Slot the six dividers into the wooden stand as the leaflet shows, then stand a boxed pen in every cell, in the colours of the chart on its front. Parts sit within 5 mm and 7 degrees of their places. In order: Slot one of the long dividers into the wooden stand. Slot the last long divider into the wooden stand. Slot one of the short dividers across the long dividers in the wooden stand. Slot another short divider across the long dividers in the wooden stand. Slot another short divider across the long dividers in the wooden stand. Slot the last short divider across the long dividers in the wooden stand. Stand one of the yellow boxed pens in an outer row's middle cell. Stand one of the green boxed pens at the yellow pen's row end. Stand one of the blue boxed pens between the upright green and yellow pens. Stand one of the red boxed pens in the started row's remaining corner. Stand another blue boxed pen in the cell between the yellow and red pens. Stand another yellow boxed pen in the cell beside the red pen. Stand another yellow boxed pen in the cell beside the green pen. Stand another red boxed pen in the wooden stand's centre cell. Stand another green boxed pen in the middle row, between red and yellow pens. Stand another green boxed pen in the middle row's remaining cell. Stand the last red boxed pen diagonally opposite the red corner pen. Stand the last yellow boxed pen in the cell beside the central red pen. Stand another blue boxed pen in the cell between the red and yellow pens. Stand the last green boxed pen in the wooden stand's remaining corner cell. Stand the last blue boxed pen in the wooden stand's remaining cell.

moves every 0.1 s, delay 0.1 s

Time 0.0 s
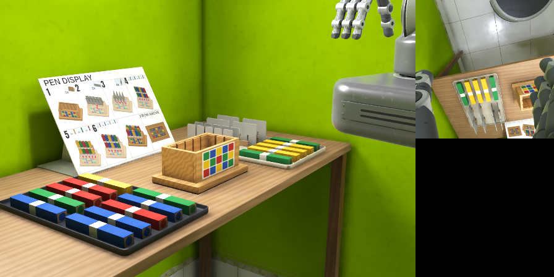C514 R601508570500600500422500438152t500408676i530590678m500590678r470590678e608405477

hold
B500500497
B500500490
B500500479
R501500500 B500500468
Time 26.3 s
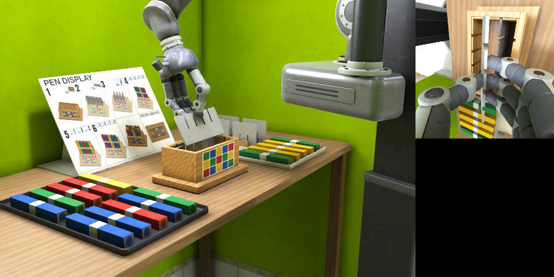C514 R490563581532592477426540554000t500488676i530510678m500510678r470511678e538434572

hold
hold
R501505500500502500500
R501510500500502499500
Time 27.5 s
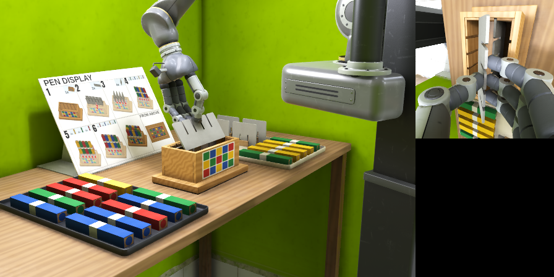C514 R489567581532592476427540556000t500488675i530510678m500510678r470510678e536437574

R513495491511500515500e530467483
R514496491511500515500
R513497490510500514500
R513498490509500513500
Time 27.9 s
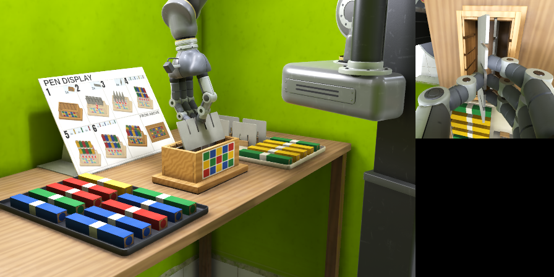C514 R493565578513599491421516560000t500488675i530510678m500510678r470511678e548424566

R512499491508500511500
R509500494506500509500
R505500497504500506500
hold
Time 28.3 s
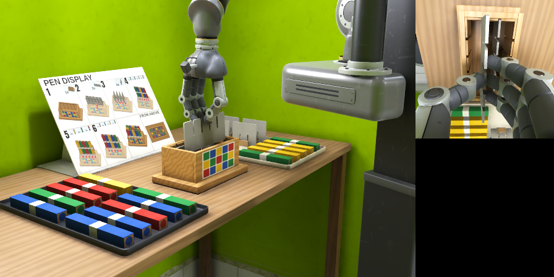C514 R497565575496600503420495560000t500488675i530510678m500510678r470511678e555415556

hold
R499500500499500499500
hold
hold
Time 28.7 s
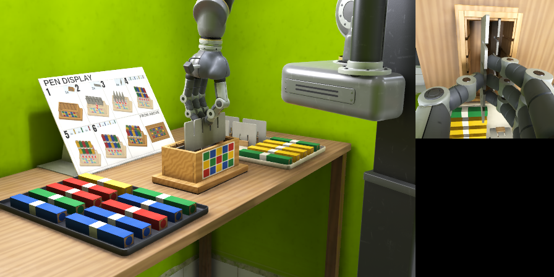C514 R498565575494600504421493560000t500488675i530510678m500510678r470511678e556414555

R501512499
R501525499501500501500
R500531500
R500529500501500501500
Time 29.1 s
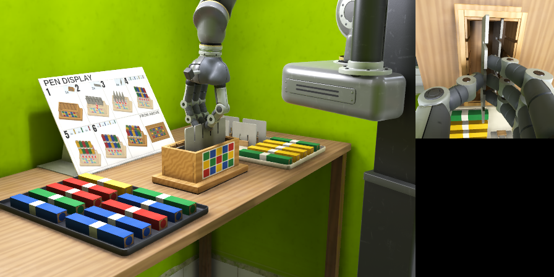C514 R498570575494600504420492560000t500488675i530510678m500510678r470511678e552417557

R501522499
R501515499501500501500
R501507500
R500502500
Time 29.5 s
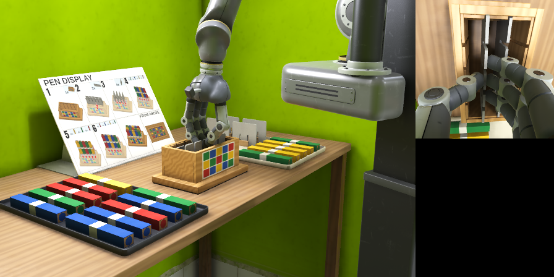C514 R498581575493600505421491560000t500488675i530510678m500510678r470511678e544422560

hold
hold
Rt500505498i500497499m500496499r500496499
Rt500501500i500499500m500499500r500499500
Rt500499500i500502500m500502500r500502500
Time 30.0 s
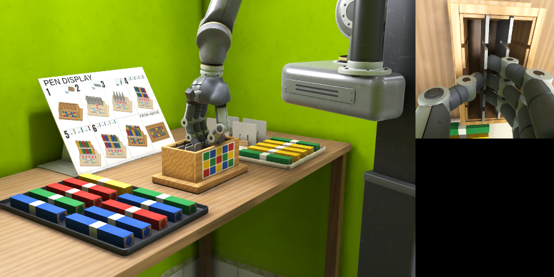C514 R498581575492600505420491560000t500488675i530510678m500510678r470511678e543422559

Rt500498500i500503500m500503500r500503500
Rt500496499i500504499m500504499r500504499
Rt500495500i500506500m500505500r500504500
hold
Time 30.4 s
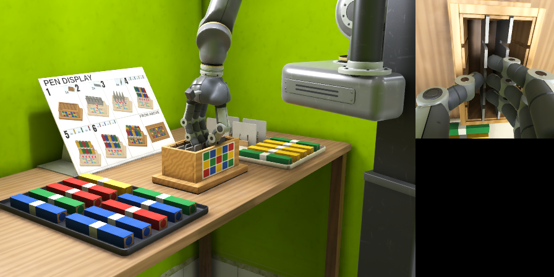C514 R498581575492600506420491560005t500485676i530513678m500513678r470514678e543422559

Rt500495500i500503500
R501494500t500495501
R501482500t500494501i500503500m500502500
R502477504500497500500t500497501i500501500
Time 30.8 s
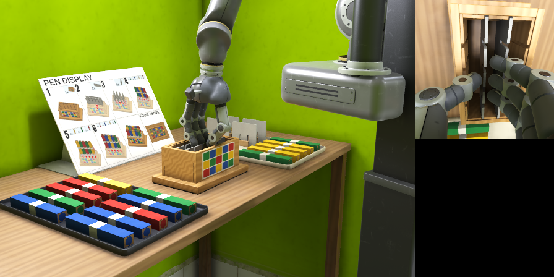C514 R498581575492600506420491560009t500483675i530516678m500516678r470516678e544421559

R505483512500490500500t500500501
R508492522500485499500t500501500
R510498529500483499500
R512500532500482499500t500501500
